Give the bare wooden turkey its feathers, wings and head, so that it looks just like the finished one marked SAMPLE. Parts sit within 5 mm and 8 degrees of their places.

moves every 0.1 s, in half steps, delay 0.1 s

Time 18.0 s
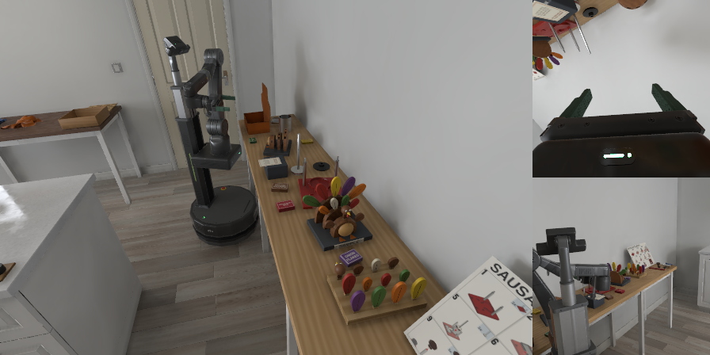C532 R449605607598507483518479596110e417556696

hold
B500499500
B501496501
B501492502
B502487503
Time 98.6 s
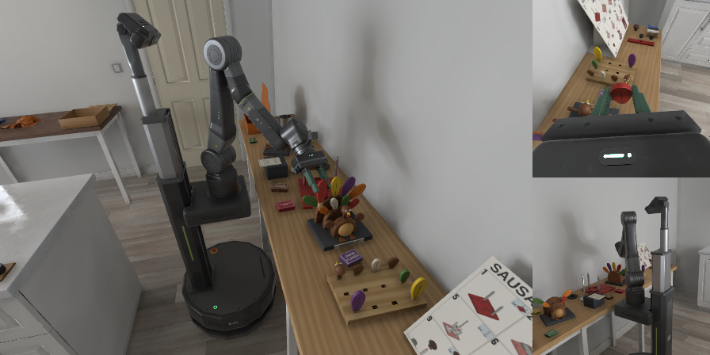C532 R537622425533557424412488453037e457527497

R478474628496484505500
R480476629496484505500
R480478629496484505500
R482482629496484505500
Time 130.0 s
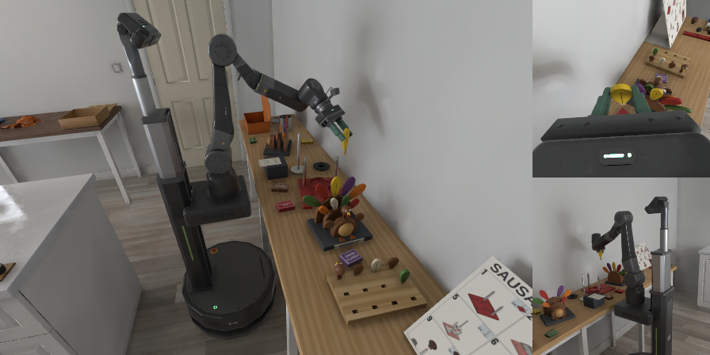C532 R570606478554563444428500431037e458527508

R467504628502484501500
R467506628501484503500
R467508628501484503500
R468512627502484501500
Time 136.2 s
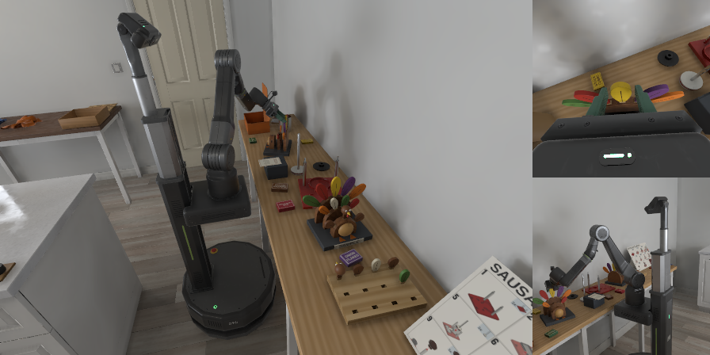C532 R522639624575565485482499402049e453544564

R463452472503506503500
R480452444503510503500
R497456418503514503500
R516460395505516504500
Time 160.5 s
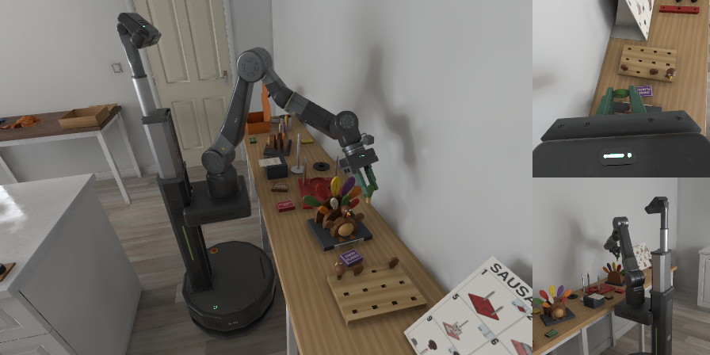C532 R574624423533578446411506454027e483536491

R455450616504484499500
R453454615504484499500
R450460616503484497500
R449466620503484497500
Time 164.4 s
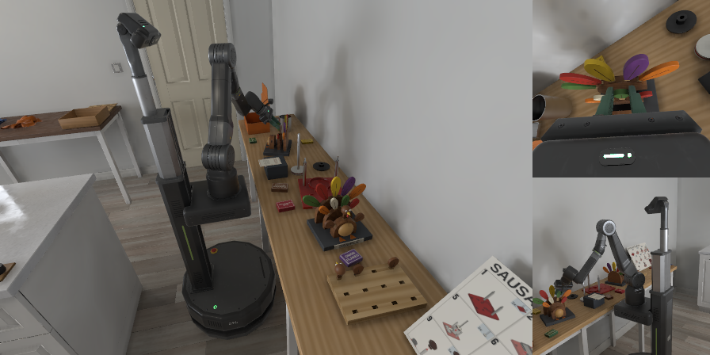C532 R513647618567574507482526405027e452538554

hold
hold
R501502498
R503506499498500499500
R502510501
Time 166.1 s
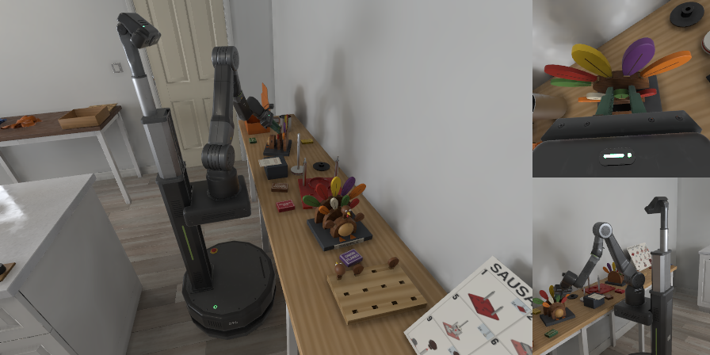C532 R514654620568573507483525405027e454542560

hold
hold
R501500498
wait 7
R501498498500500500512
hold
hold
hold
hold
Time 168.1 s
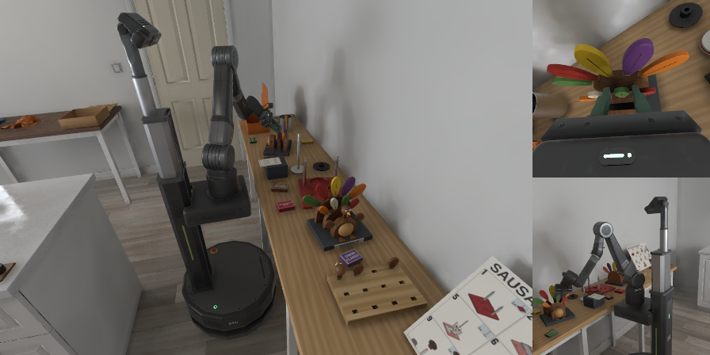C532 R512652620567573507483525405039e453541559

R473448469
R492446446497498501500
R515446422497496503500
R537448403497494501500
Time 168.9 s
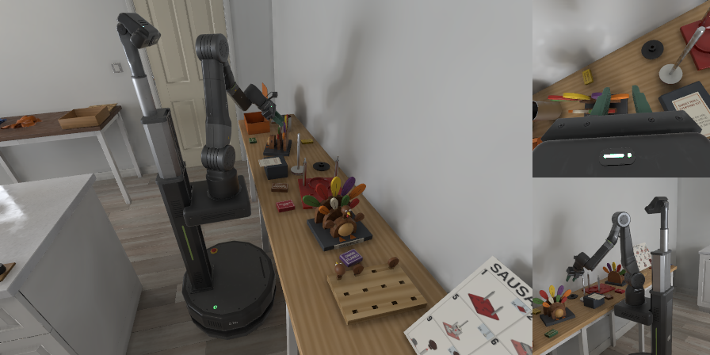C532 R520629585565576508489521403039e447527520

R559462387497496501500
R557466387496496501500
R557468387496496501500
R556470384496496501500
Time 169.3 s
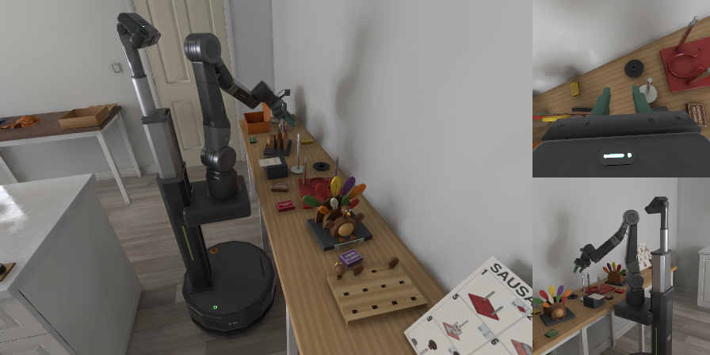C532 R533622560564577510492519402039e440526505

R555474381496496501500
R553480381496496501500
R553482381494496500500
R551486380494496500500
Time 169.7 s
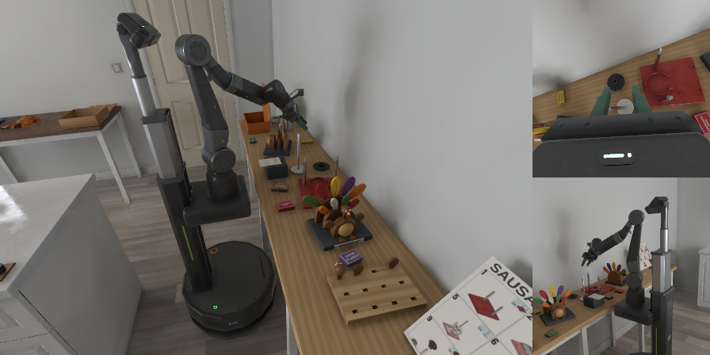C532 R544617534563577510496516401039e434526501

R549490379
R546496376496498501500
R544500376494496500500
R544502376494496500500
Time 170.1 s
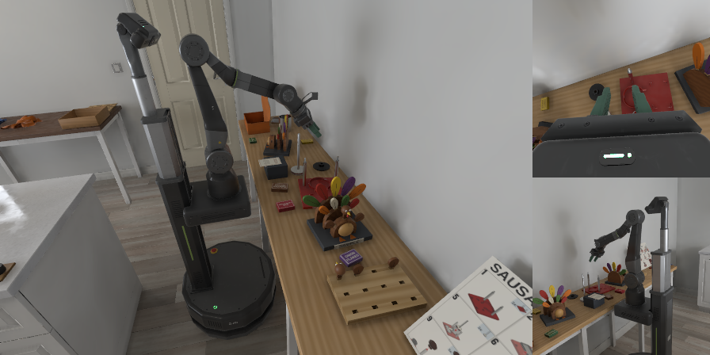C532 R554616507562577510500513401039e437526504

R543506373496496501500
R541512372496496501500
R538516374496496501500
R536520375496496501500
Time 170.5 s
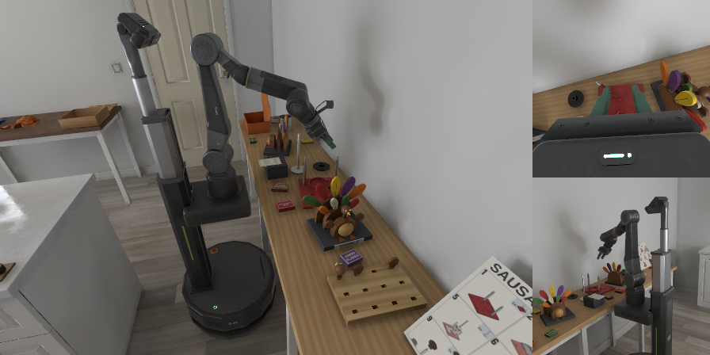C532 R563618480562578511504511401039e451526503

R536524375496496501500
R535530377494496498500
R535536379
R532540380496498499500
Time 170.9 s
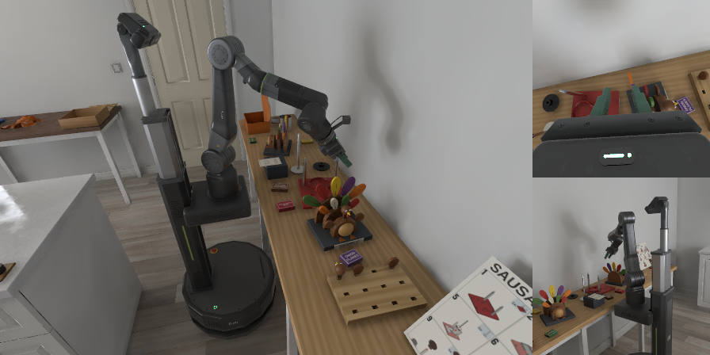C532 R571625452562578510507508401039e468530492

R529544381496496499500
R526548384494496498500
R525554388494496498500
R526558390496496499500
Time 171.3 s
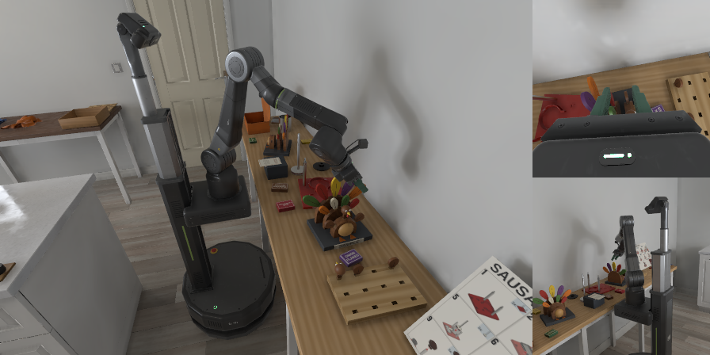C532 R577636426562577510511505401039e483539475

R524564392496496499500
R523566394494496498500
R522566395494496498500
R520562401497496497500
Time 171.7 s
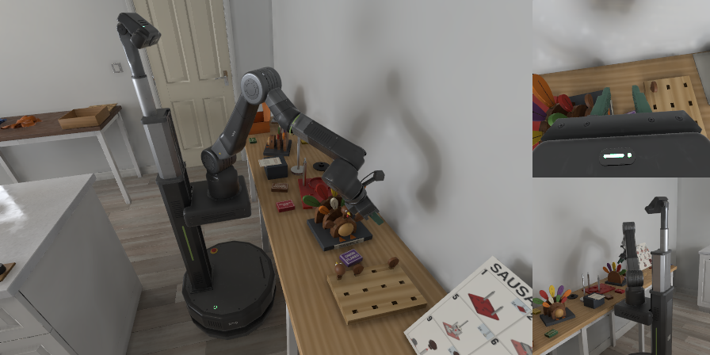C532 R583651402562577511514502401039e495554457

R518560409497496497500
R512550430
R508538452
R504520476498500499500
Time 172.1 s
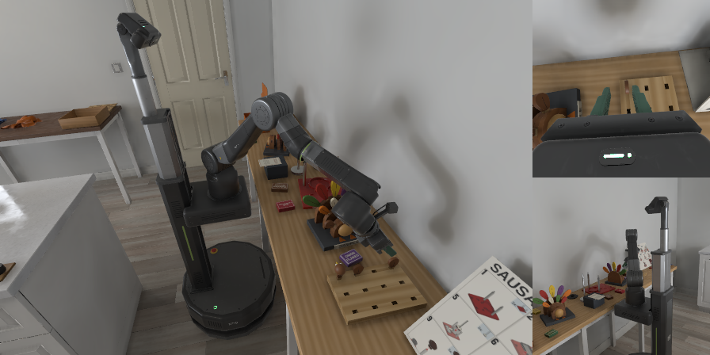C532 R586662387563577511517501401039e500566446

hold
hold
R497498501
R499498502500500500481
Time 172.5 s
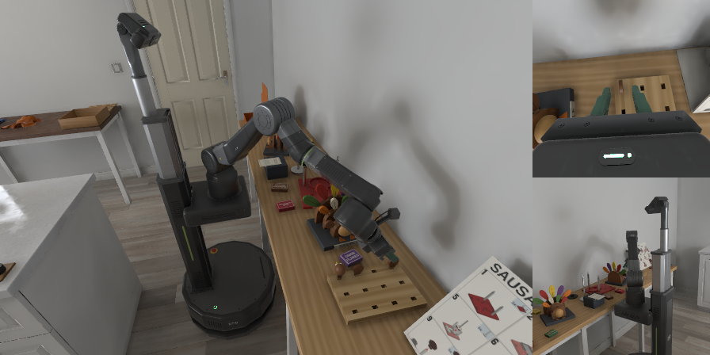C532 R586663385563577511517500401039e502569444

R503510503
R513524507499500497500
R519536507
R519538507
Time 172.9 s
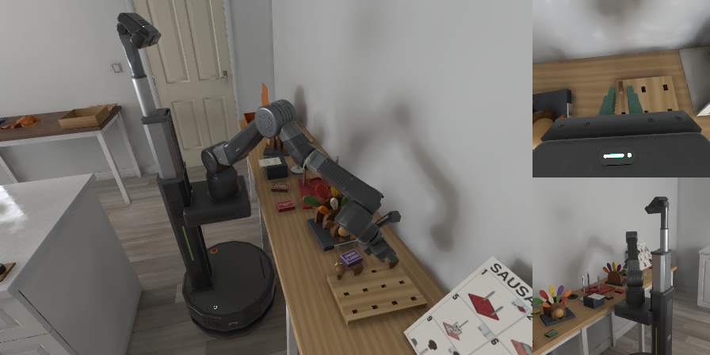C532 R589669385564576511517500401020e504573443

R517534506
R513526505
R508516503500500500500
hold
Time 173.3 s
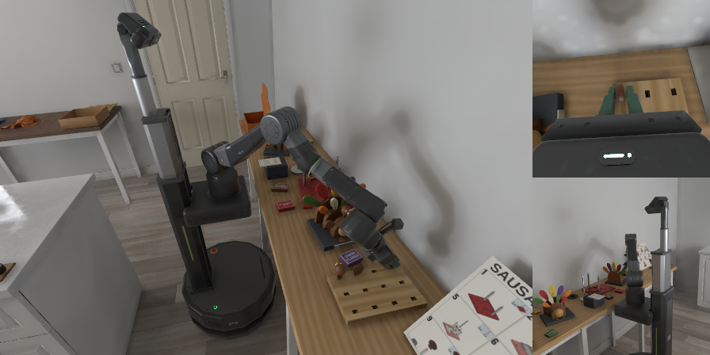C532 R592675386564576511517500401020e507577442

R497498501
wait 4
R497496503
hold
R497496503
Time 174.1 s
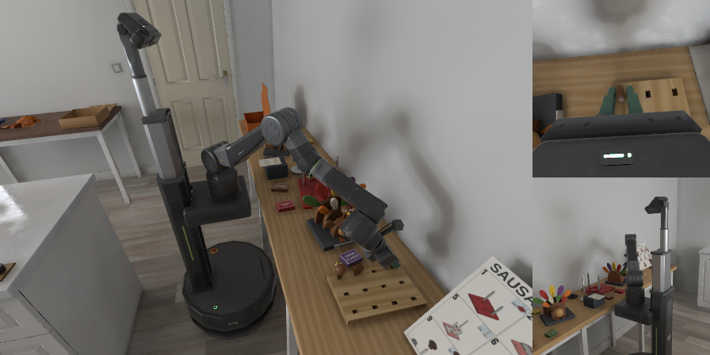C532 R592675386564576511517500401020e507577442

hold
hold
R497498501500500500480
hold
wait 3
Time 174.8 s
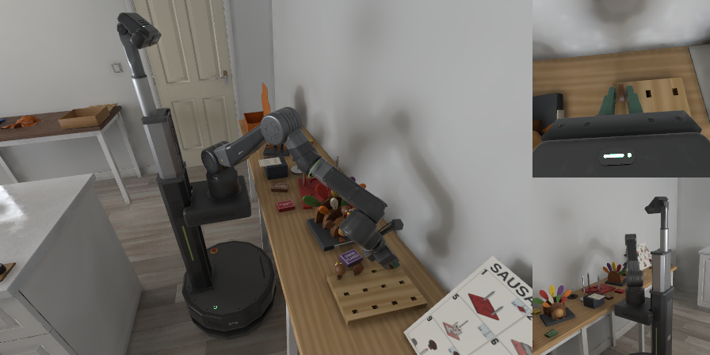C532 R592675386564576511517500401009e507577442

hold
R497490501
R497468501
R497440503
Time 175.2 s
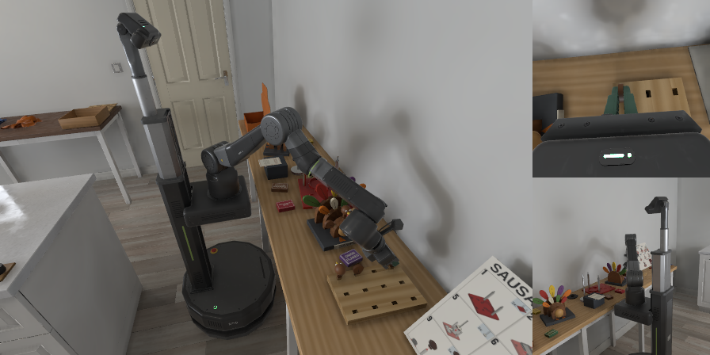C532 R592674386564576511517500401008e506575443

R495414507497494503500
R494398511494490506500
R489390519493490508500
R485390531493490508500
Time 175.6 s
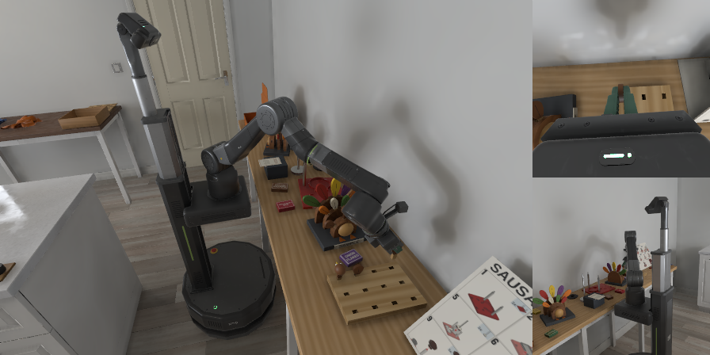C532 R591655388561579511521497402008e502565449

R479400541491488507500
R475414553491488507500
R471428564493490508500
R466438577493490508500
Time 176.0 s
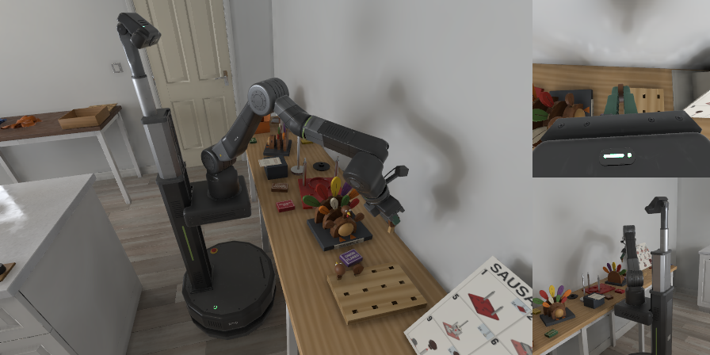C532 R587634398555583511529493405008e495552460

R456450593493488508500
R450458605492486510500
R447464613492486510500
R448468617492486510500
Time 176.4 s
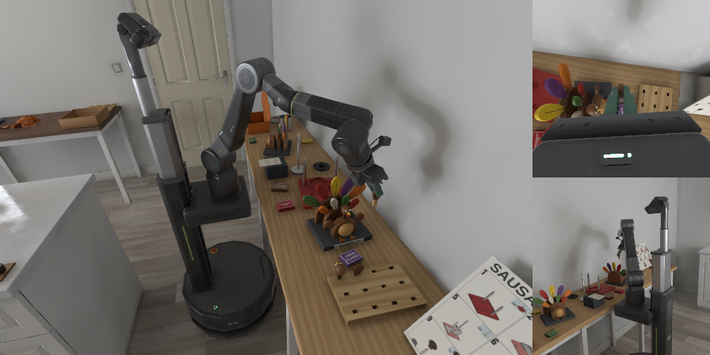C532 R577624418549587510538489408008e484539476

R447472619490486509500
R445476619490486509500
R445480619492486510500
R445484619492488512500
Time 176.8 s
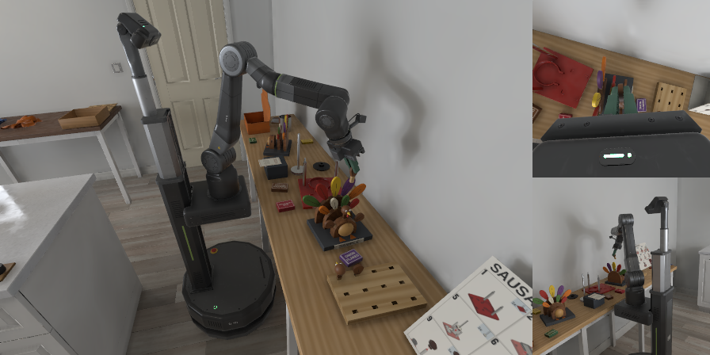C532 R566618444542590508548486414008e469530492

R446488621492488512500
R446490621492486510500
R445494619490486509500
R445496619490486509500
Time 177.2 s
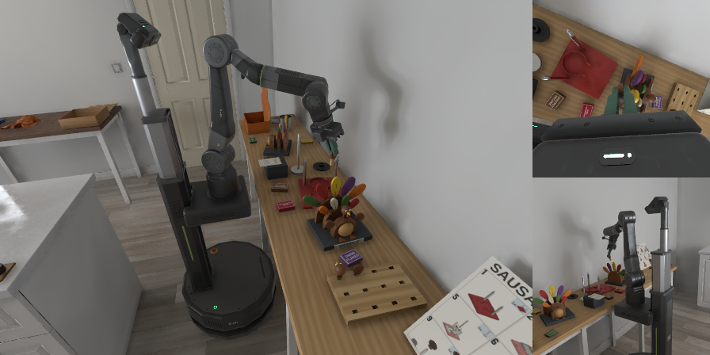C532 R554616470534594505558484420008e453527502

R445498620492486510500
R446500621494486511500
R447504619492486510500
R447506619492488510500
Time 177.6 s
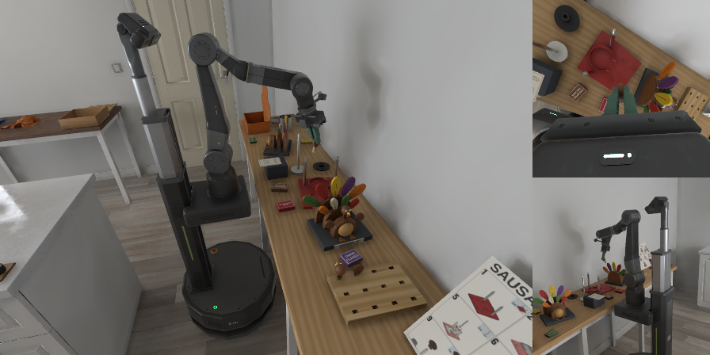C532 R542616496527596502567483428008e440526505

R447508619492488510500
R447510619492486510500
R449512620494486511500
R451514621494486511500
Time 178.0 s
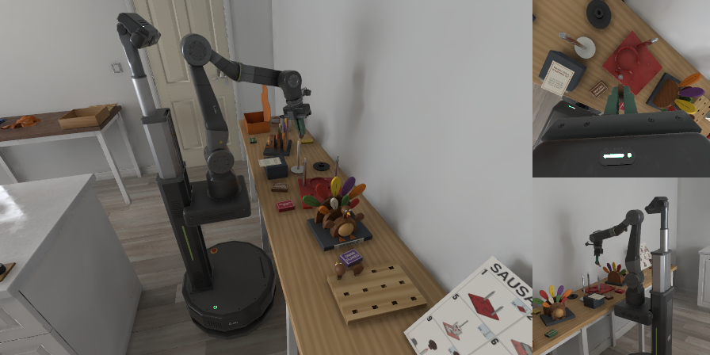C532 R531618522520598496575482436008e436526503

R453516621494486511500
R453518621492488510500
R455520622492488512500
R458524623493486513500
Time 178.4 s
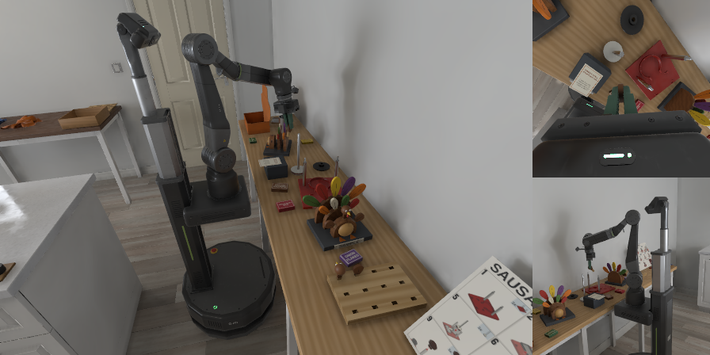C532 R520621548514599491581483444008e443526508

R462526625494486511500
R465528623492488510500
R467532624492488510500
R469536623493488513500
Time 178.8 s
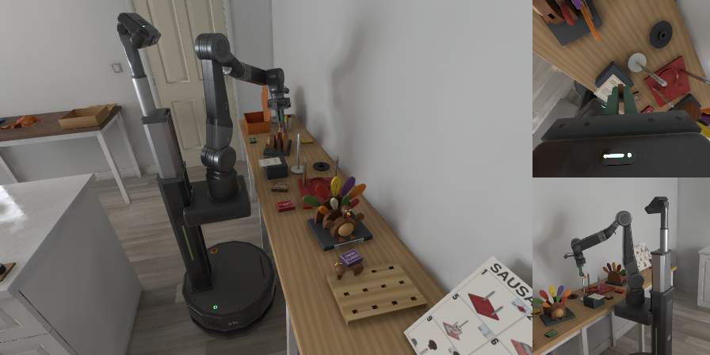C532 R513626572509599486587486453008e450527520

R474540622493488513500
R478542622492486510500
R483546621492486510500
R486550618492488510500
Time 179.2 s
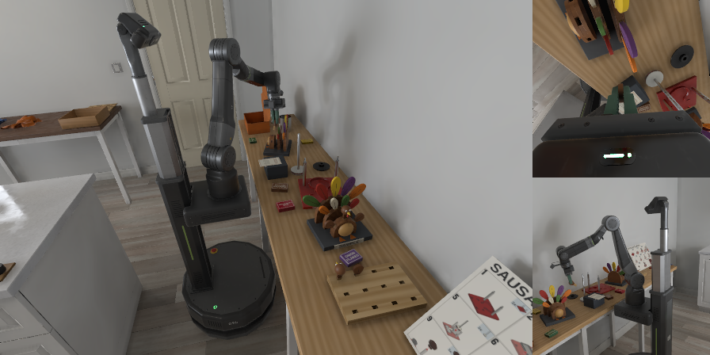C532 R506635602502598479593490464008e459537549

R488554617492488510500
R490556617492488510500
R493558614492488510500
R498562607494488511500
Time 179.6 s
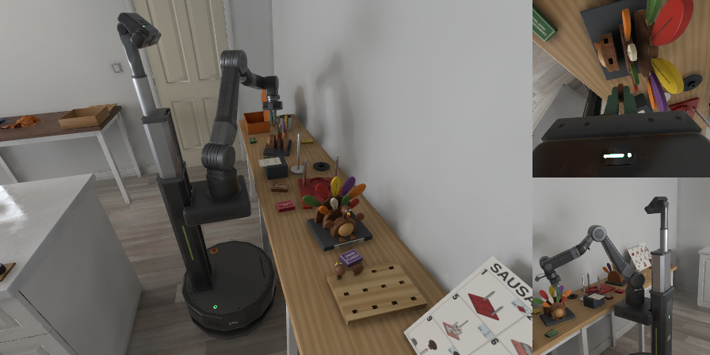C532 R504647627498596472596495473008e463554574

R502564596495488509500
R507562577495490507500
R511554553496494505500
R511538529499496502500
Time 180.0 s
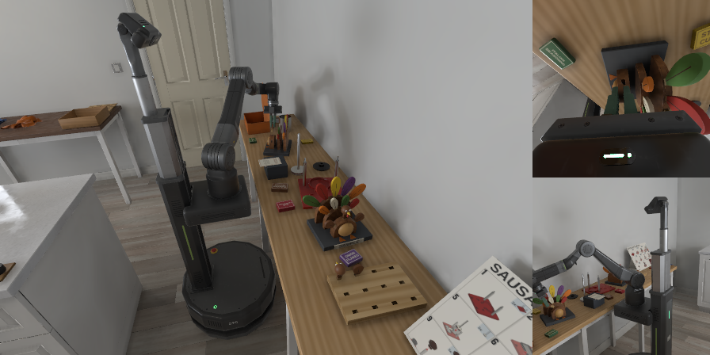C532 R504660647494594467598499481008e467574591

R507518511
R502504501
hold
hold
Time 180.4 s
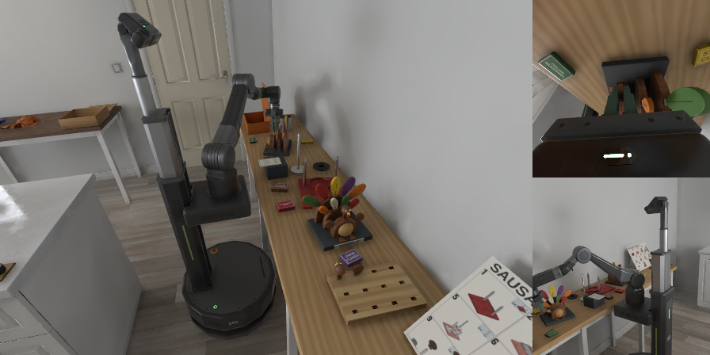C532 R506664650494594467598500482008e468577592

hold
hold
R499498496
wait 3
R499498496
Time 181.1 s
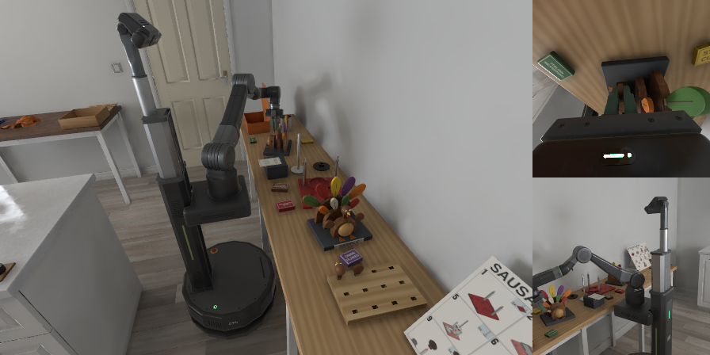C532 R506664649494594467598500482008e468576592

R500500494499502502500
R501502490
R500504489
R498504489
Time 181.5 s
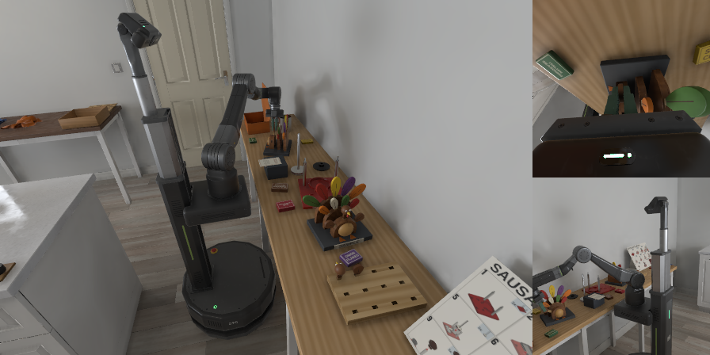C532 R506665648493594467598501481008e468576592

R496504488
R496504486
R496504488
R498504487
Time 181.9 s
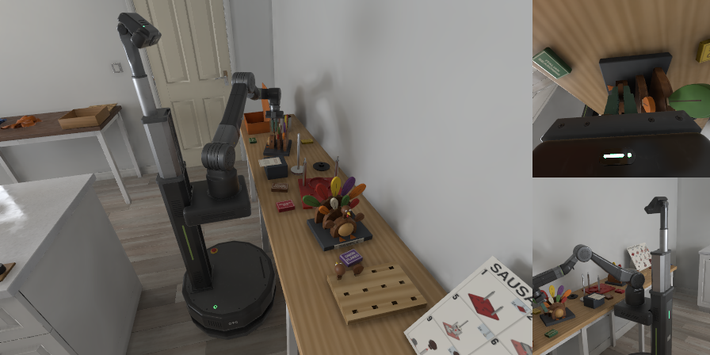C532 R506667646493594467598501481008e468574591

R498502489
R498502489
R498504489
R496504486
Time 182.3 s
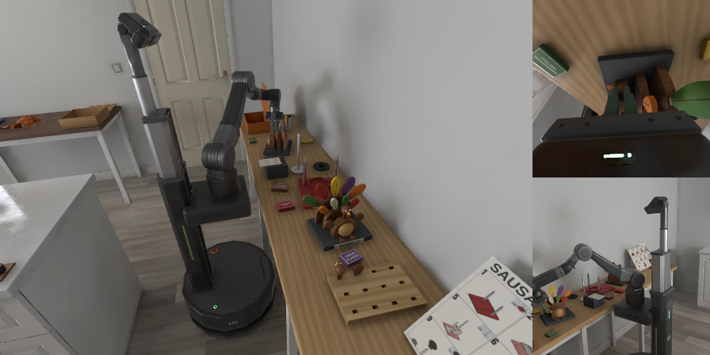C532 R505668644493594467598501481008e468573590

R498502489
hold
hold
R499498497500500500500
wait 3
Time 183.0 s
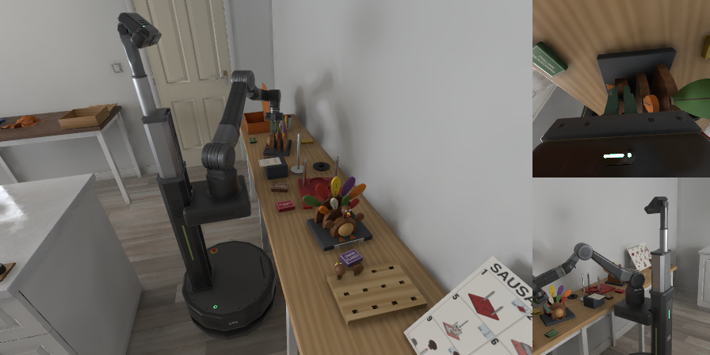C532 R505668643493594467598501481008e468572589

R499498497500500500512
hold
hold
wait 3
R500490500
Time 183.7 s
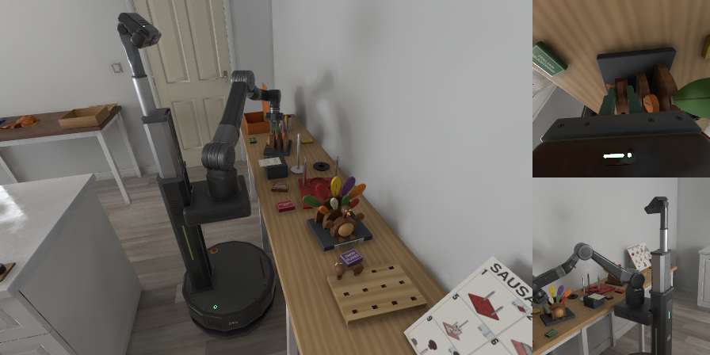C532 R505668643493594467598501481020e468572589

R502468507498500499500
R502444513
R504426512503504497500
R508418503506508494500
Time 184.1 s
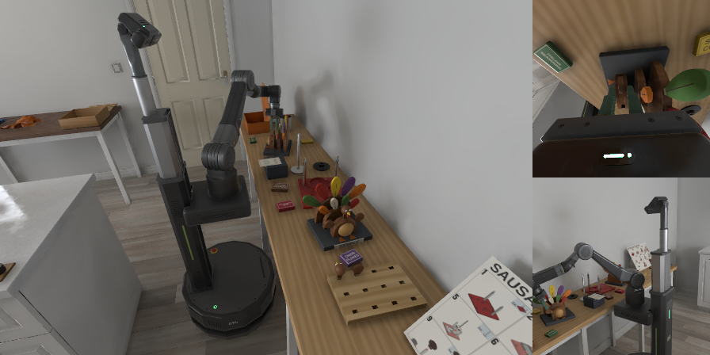C532 R506658645494594467598500480020e467570588

R508418484506508494500
R508428460506510494500
R510438436506510494500
R511446415507510492500
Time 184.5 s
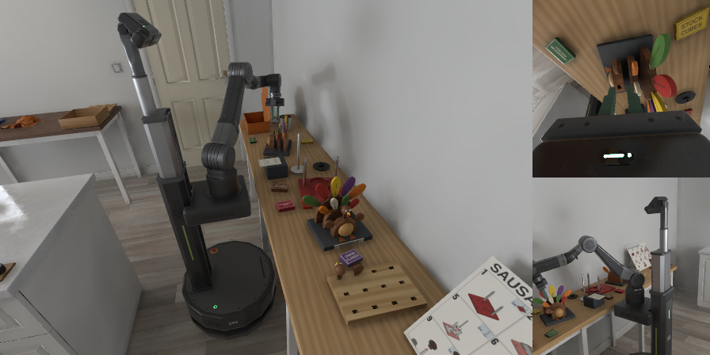C532 R508643640496596472596496474020e466562581

R511456396508512490500
R510464381510514491500
R510468376510514491500
R511470374508512490500
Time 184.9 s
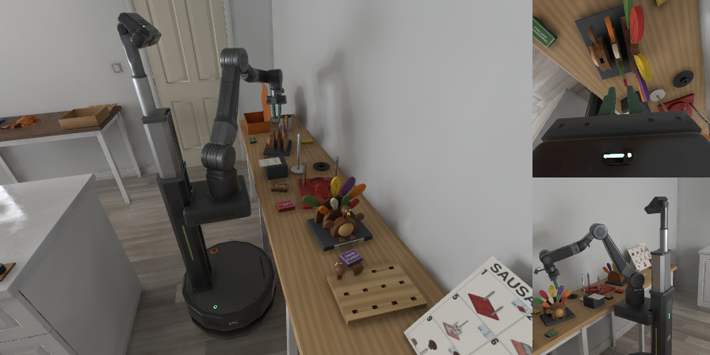C532 R511634613501598480593492463020e462540555

R510472376508512490500
R512472377508514490500
R512472375508514490500
R512472375510514491500
